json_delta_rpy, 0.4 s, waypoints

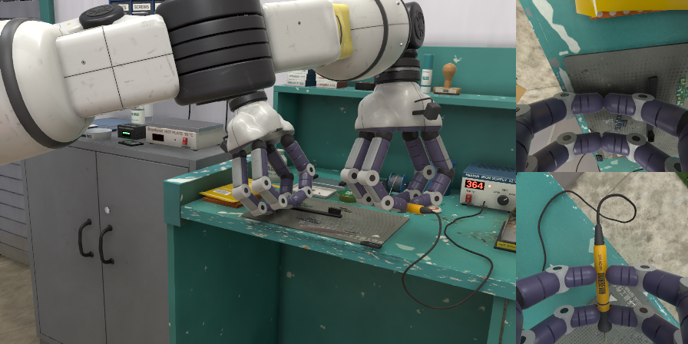R 883 -475 65, -3 -19 -98, -99 15 0, 9, tips 29 -18 210, 29 17 210, -29 19 209, -29 -15 210. L 755 -278 20, 17 -41 -90, 92 38 0, 0, tips 29 13 210, 29 -10 210, -29 -11 210, -29 11 210. Camera 240 -1140 354, 45 86 -24, 89 -46 2

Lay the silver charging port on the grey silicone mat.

{"right": {"position": {"x": 5.8, "y": 1.0, "z": -4.3}, "rotation": {"roll": 4.5, "pitch": -2.7, "yaw": -16.9}, "grip": 0.00, "thumb": {"thumb_x": 0.0, "thumb_y": 9.6, "thumb_z": -5.3}, "index": {"index_x": 0.0, "index_y": -15.7, "index_z": -8.2}, "middle": {"middle_x": 0.0, "middle_y": -15.2, "middle_z": -7.1}, "ring": {"ring_x": 0.0, "ring_y": 15.6, "ring_z": -8.9}}, "left": {"position": {"x": 0.0, "y": 0.1, "z": -4.3}, "rotation": {"roll": 0.2, "pitch": 0.2, "yaw": -0.1}, "grip": 0.06, "thumb": {"thumb_x": 0.0, "thumb_y": 8.4, "thumb_z": 0.7}, "index": {"index_x": 0.0, "index_y": -9.1, "index_z": 0.1}, "middle": {"middle_x": 0.0, "middle_y": -8.3, "middle_z": 0.1}, "ring": {"ring_x": 0.0, "ring_y": 9.4, "ring_z": 0.1}}}
